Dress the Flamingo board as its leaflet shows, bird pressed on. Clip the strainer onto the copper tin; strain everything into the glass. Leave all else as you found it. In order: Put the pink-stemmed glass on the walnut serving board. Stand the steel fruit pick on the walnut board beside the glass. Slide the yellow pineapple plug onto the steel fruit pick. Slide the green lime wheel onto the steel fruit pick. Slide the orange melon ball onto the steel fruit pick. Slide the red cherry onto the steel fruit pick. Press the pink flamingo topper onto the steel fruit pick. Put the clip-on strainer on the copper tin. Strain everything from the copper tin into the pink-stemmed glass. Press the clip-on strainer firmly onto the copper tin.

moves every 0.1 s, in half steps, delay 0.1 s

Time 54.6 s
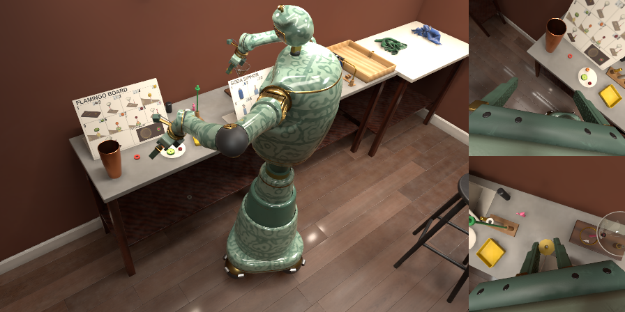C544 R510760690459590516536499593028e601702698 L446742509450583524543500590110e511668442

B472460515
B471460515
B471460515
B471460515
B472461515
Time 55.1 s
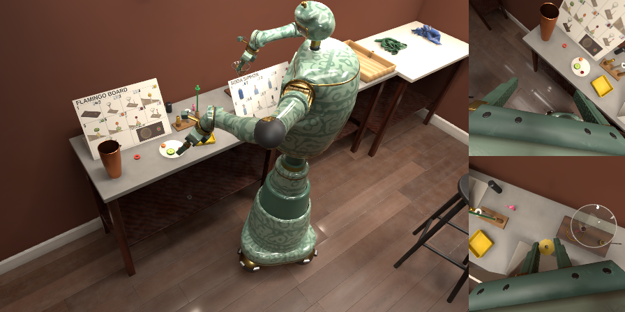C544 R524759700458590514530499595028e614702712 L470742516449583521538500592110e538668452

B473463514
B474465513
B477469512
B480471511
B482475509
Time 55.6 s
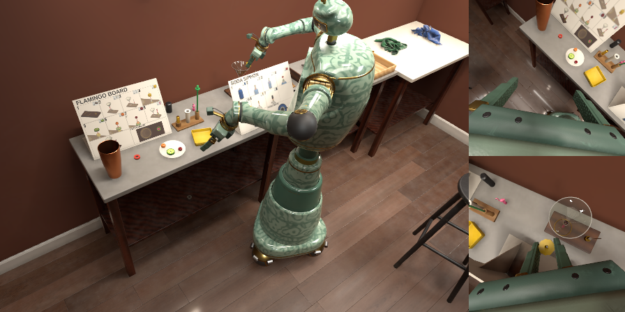C544 R536759710457590512526500597028e626702727 L491742523447583519534500594110e563668463

B485480507
B488484506
B492488505
B495493503
hold
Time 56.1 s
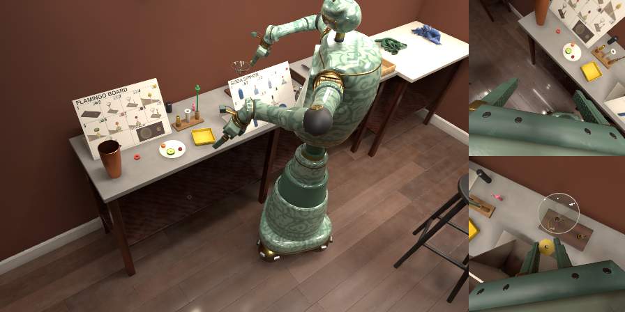C544 R542759715457590511524500597028e632702735 L502742527447583517532500595110e576668469

hold
hold
R505506510500502500500
R510518523500506500500
R522534545500512500500
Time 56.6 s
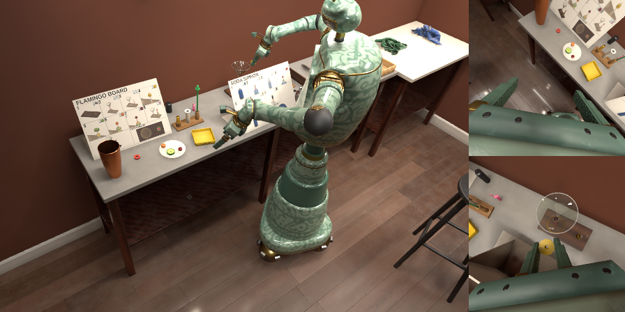C544 R543760716457590511525499597028e633701735 L502742527447583518532500595110e577668470

R530548563500518500500
R534558579500522500500
R537562584500524500500
R537562582500524500500
R534554573500520500500
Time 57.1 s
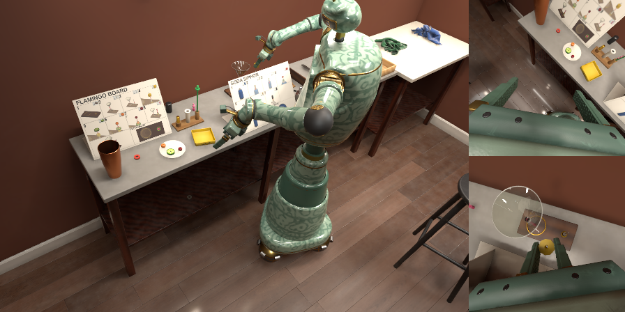C544 R550774734460590518541500591028e638699735 L502742527447583518532500595110e577668470

R525538552500514500500
R515522529502508501500
R507510515502506501500
R503504508
R501502503
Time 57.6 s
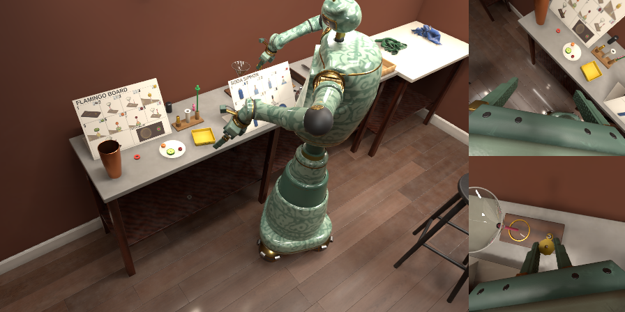C544 R555782744462590522550500587028e640699735 L502742527447583517532500595110e577668470

hold
hold
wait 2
R492502505
R481506510
R476508512
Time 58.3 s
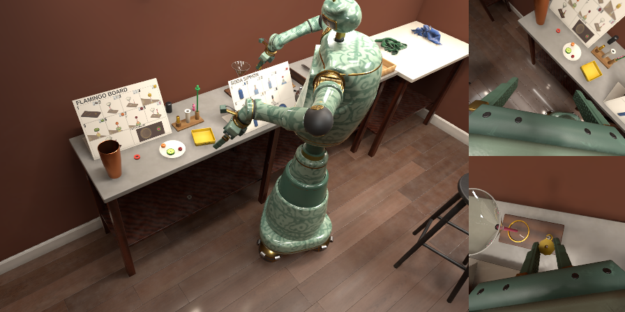C544 R554783745462590522550500587028e640700735 L502742527447583517532500595110e577668470

R478506513
R486508508
R497512503
R500522500
R500530500
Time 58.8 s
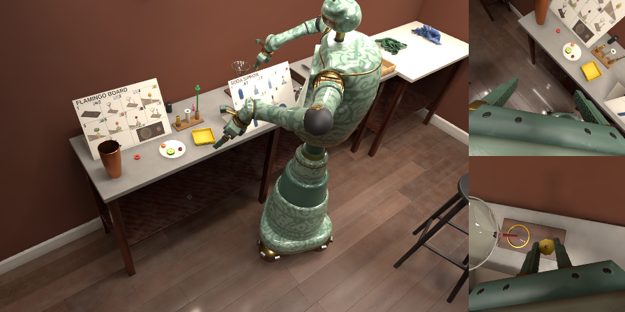C544 R550785747462590522550500587028e636704735 L502742527447583517532500595110e577668470

R500544500
R501556498
R502562501
R502558501
R501546498
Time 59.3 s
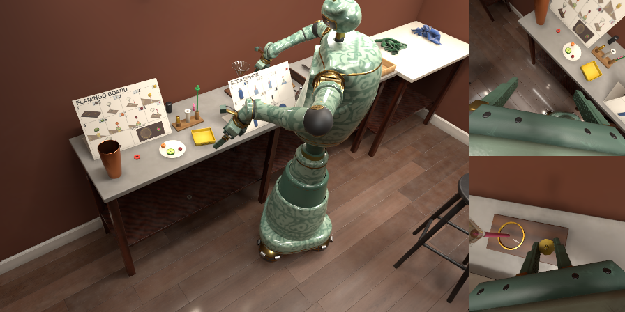C544 R550799747462590522550500586028e633711733 L502742527447583517532500595110e577668470

R501530498
R502514501
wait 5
R500498500
hold
hold
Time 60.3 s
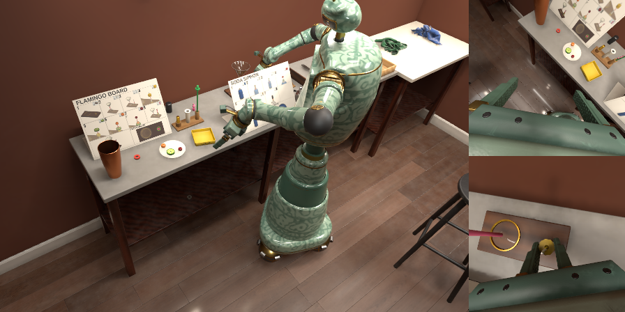C544 R550804747462590522550500586028e632715732 L502742527447583517532500595110e577668470

hold
R500498500500500500524
hold
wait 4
R500490500
R502476501
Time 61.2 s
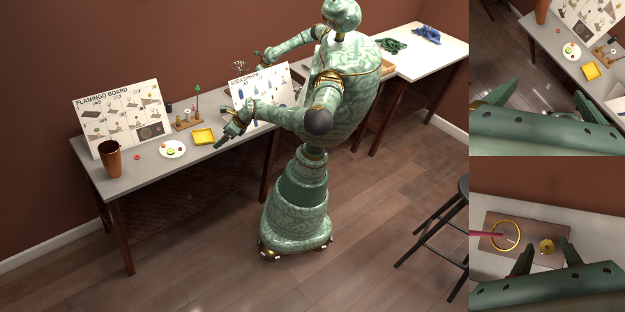C544 R550804747462590522550500586052e632715732 L502742527447583517532500595110e577668470

R502452501
R501430498
R500412494
R502408484
R505424453498494499500
